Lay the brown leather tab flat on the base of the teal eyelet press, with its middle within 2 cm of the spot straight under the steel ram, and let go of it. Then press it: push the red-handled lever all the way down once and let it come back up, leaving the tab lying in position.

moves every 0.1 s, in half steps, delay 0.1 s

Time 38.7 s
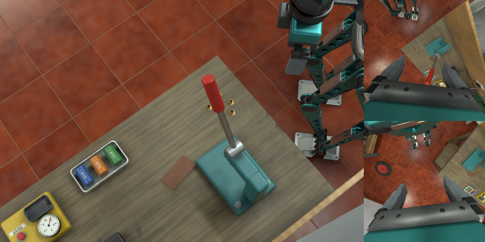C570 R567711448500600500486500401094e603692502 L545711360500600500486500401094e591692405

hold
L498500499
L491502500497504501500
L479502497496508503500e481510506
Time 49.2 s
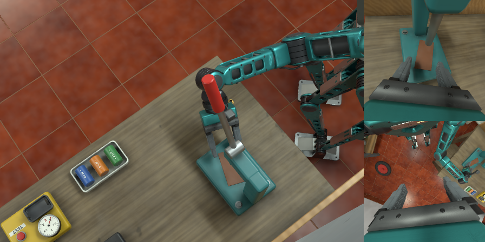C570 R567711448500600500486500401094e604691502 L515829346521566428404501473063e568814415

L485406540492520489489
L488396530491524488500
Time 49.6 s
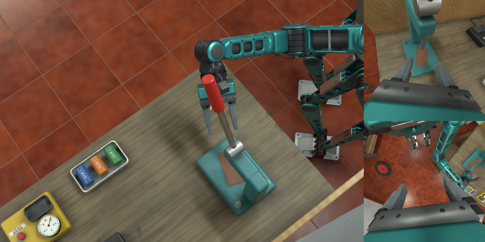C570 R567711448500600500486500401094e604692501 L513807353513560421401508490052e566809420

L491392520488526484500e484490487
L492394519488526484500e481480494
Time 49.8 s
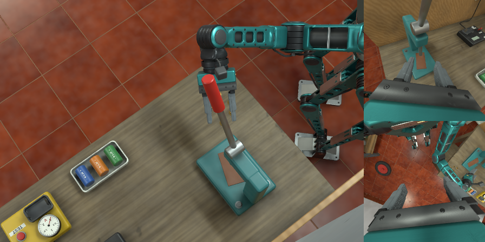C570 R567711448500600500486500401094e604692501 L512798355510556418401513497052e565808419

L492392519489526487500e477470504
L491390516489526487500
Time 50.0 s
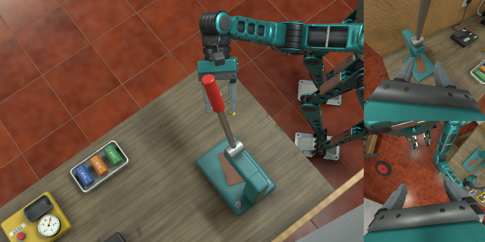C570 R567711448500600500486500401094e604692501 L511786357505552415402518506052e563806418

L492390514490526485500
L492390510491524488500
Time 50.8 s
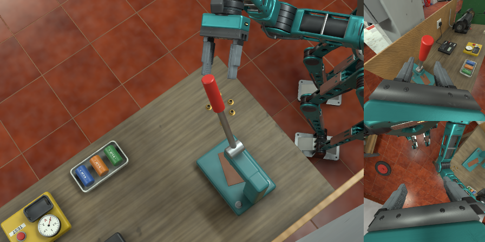C570 R567711448500600500486500401094e604691502 L509743360485542411412536532052e551784420

L500492500500502500500
hold
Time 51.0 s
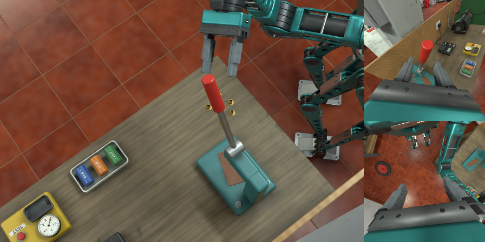C570 R567711448500600500486500401094e604691502 L509741360485542411413537532052e551783420

hold
L492502477
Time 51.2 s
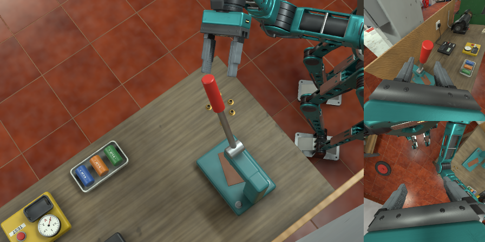C570 R567711448500600500486500401094e604691502 L509741360484542411413537533052e551783420

L484502455
L480504441
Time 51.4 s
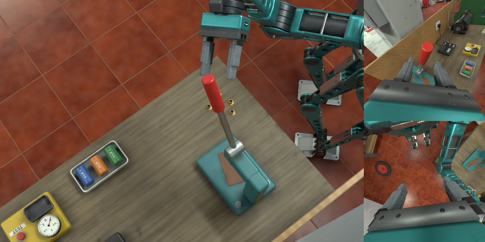C570 R567711448500600500486500401094e604691502 L507742355485542411413537532052e550783417

L479502443
L485502457
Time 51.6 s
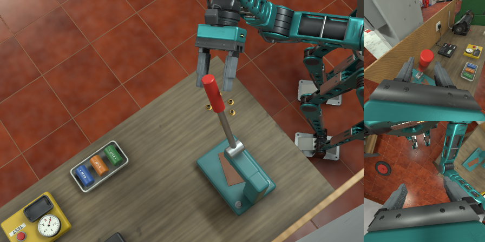C570 R567711448500600500486500401094e604691502 L505742349485542411413537532052e548782414

L490502472
L496500486
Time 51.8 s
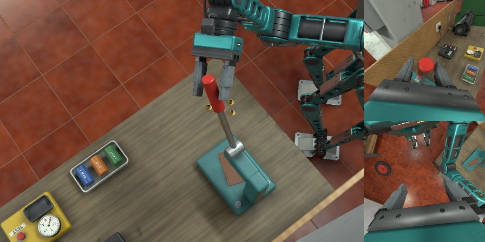C570 R567711448500600500486500401094e604691502 L504742346485542411413537532052e547781412

hold
L500500500
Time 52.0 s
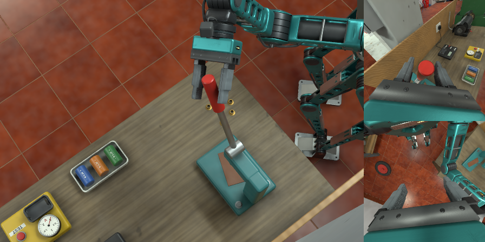C570 R567711448500600500486500401094e604691502 L504742345484542411413537533052e547781412

L499500502500500500467
hold
L500500500
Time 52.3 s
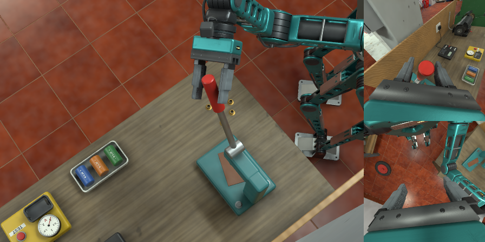C570 R567711448500600500486500401094e604691502 L503742345484542411413537533052e547781412

hold
hold
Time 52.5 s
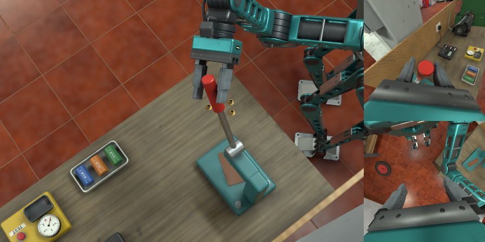C570 R567711448500600500486500401094e604691502 L503742345484542411413536533038e547781412

hold
hold
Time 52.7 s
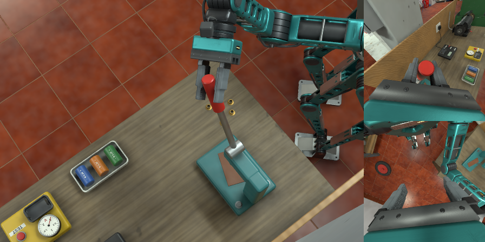C570 R567711448500600500486500401094e604691502 L504742345484542411413536533032e547781412

hold
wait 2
L491508513492500493500
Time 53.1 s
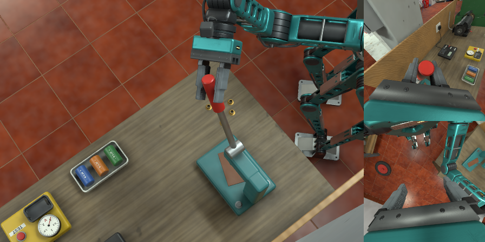C570 R567711448500600500486500401094e604691502 L504742345484542411413536532032e547781412

L481516526483500489500
L473526537477500483500
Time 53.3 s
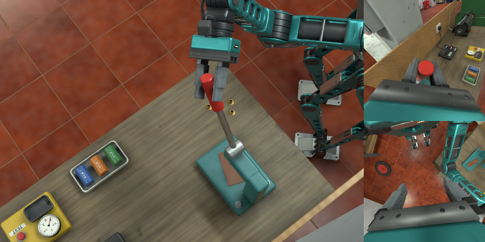C570 R567711448500600500486500401094e604691502 L502744348486538408414542530032e548784412

L468532542473500478500
L467538544471500477500
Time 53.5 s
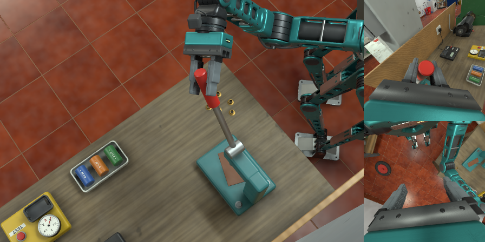C570 R567711448500600500486500401094e604691502 L498747352489529405418551526032e550788413

L468542542471500477500
L470546538471500477500
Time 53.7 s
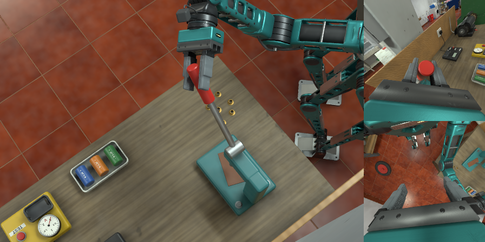C570 R567711448500600500486500401094e604691502 L495751357491520402422560520032e552792413

L471550537471500477500
L475552534471500477500e518540487
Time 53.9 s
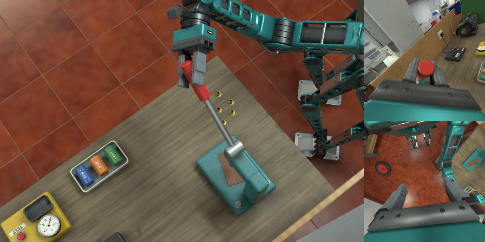C570 R567711448500600500486500401094e604691502 L491756361492509401428568512032e554796413

L477554530471500477500
L478556527473500478500
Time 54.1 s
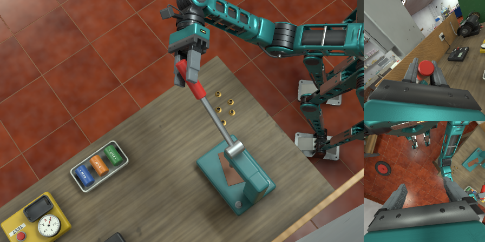C570 R567711448500600500486500401094e604691502 L489762365492499400433574504032e556801411

L480558523471500477500
L484562521471500477500
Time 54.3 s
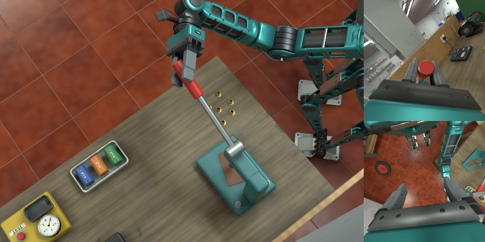C570 R567711448500600500486500401094e604691502 L487768368492489401440580496032e558804410

L486562517471500477500
L489560512475500479500
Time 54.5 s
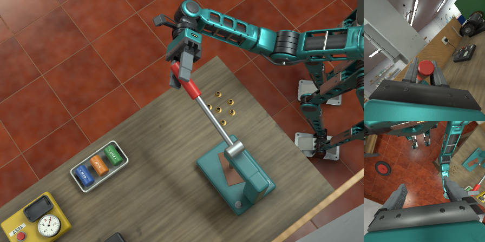C570 R567711448500600500486500401094e604691502 L485775370491478403446583487032e560807409

L492556510477500480500
L495546504482500483500
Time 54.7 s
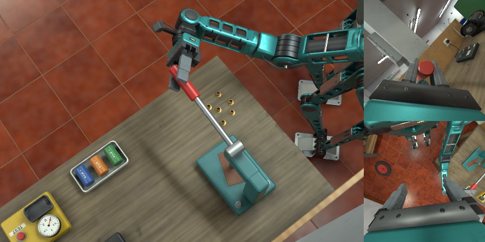C570 R567711448500600500486500401094e604691502 L484781371489470405452585479032e561810407

L497530501488500489500
L500514500
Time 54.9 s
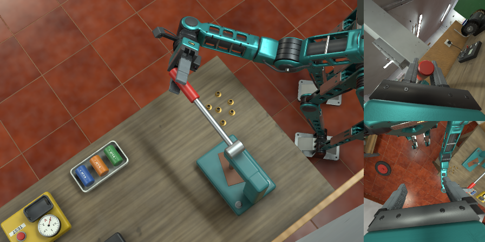C570 R567711448500600500486500401094e604691502 L484784372487466407455586475032e562811406

hold
L501510498
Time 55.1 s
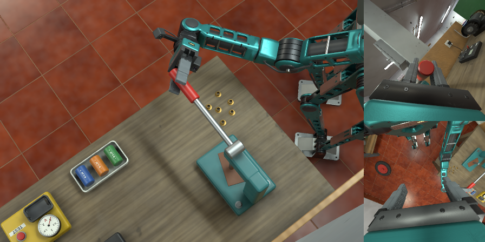C570 R567711448500600500486500401094e604691502 L484784372487466407456586475032e562811406

hold
L501508498
L502492496508498502500
L504474493516498509500
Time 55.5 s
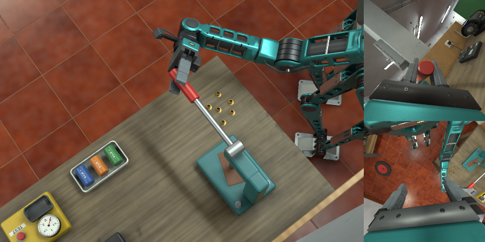C570 R567711448500600500486500401094e604691502 L484784372487466407456586475032e562811407

L508452489524500515500
L510442485528500520500
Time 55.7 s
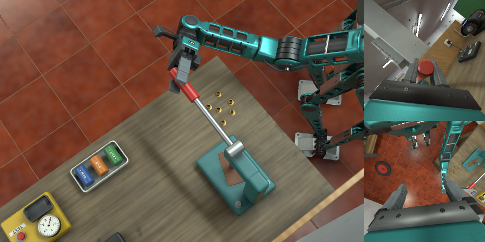C570 R567711448500600500486500401094e604691502 L484780371489472405452585481032e561809408

L513440480530500521500e481472510
L516442479529500523500
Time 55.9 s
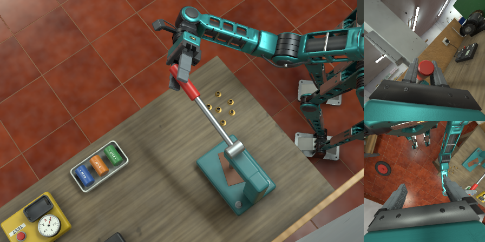C570 R567711448500600500486500401094e604691502 L485773369490482402445583490032e559806410

L518444476527498522500
L520444472527498522500
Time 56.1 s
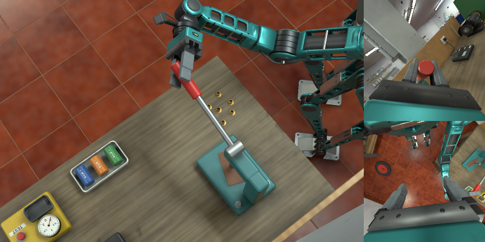C570 R567711448500600500486500401094e604691502 L487767367491492401439579499032e557803411

L523446470527498522500
L525450466527498522500
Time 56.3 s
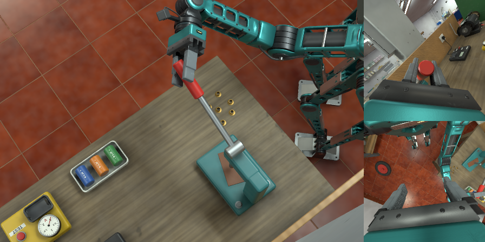C570 R567711448500600500486500401094e604691502 L489761364491502400433574508032e555799412

L526452464527498522500
L528454461527498522500
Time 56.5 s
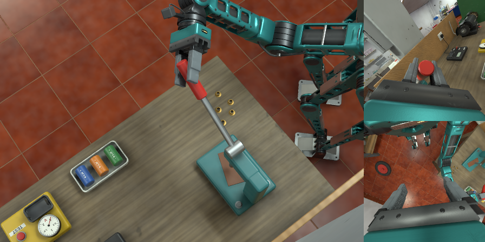C570 R567711448500600500486500401094e604691502 L492755361491512401427567515032e553795413

L532458458527498522500
L532462458527498522500
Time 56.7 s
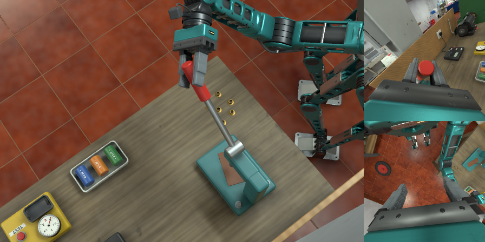C570 R567711448500600500486500401094e604691502 L495750356489522403422559522032e551791414

L532468458525496521500
L531472460523496520500
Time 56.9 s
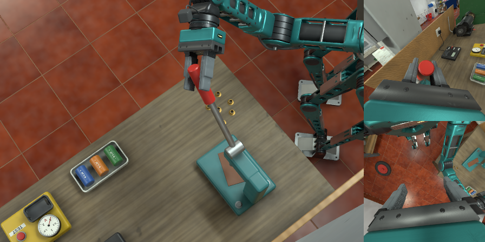C570 R567711448500600500486500401094e604691502 L498746352487531406418550528032e550786414

L524480468519496515500
L517488477510496510500e491484488
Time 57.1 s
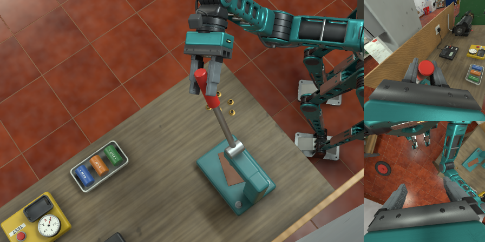C570 R567711448500600500486500401094e604691502 L501744348485538409415542532032e548783413

L508494489504496505500e495494488
hold
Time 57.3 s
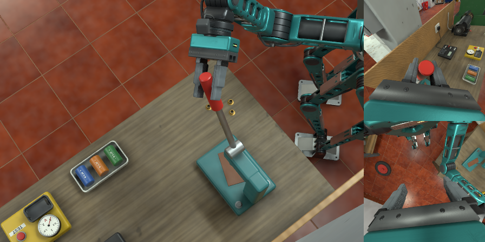C570 R567711448500600500486500401094e604691502 L503743346484541410414538533032e548782412

hold
L501500498
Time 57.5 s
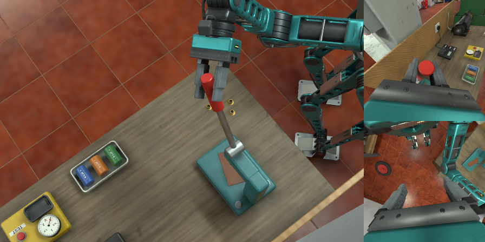C570 R567711448500600500486500401094e604691502 L503743346484541410414538533032e548782412

L501500498499496502518
hold
hold
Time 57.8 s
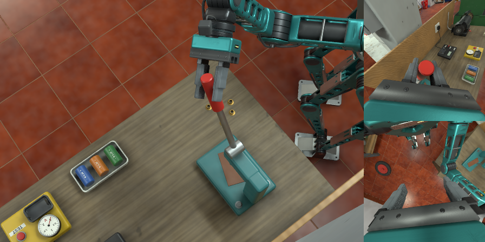C570 R567711448500600500486500401094e604691502 L503743346484542411414538533035e548782412

L500500500498498499500
hold
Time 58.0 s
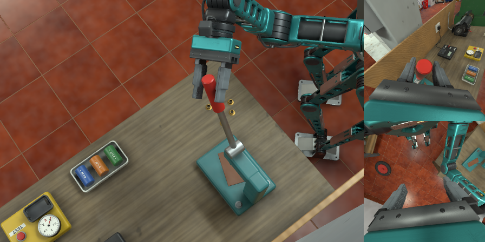C570 R567711448500600500486500401094e604691502 L503743346484541410413538532050e548782412

L500500500
L502500505500500500520
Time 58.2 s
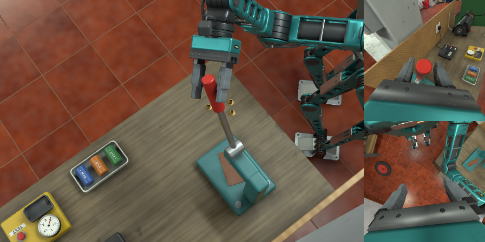C570 R567711448500600500486500401094e604691502 L503743346485541410413538532050e548782412

L511500522
L520500543
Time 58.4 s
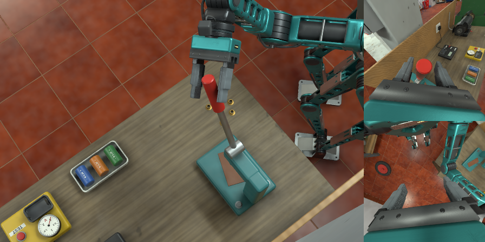C570 R567711448500600500486500401094e604691502 L503743347485541410413538532063e548783413

L528500561
L534500571
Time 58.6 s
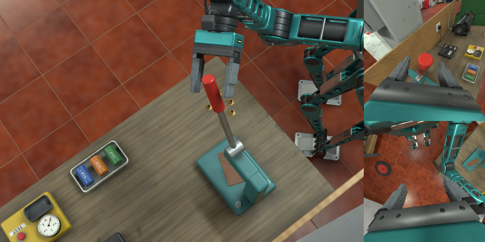C570 R567711448500600500486500401094e604691502 L506743352484541410413538532070e550784417

L536500576
L535500574e516514525
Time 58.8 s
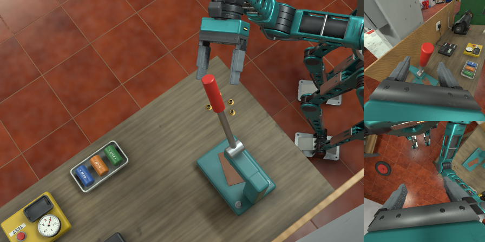C570 R567711448500600500486500401094e604691502 L510743361484541410413538532070e553785422

L530500562e509516505
L522500544e506510506
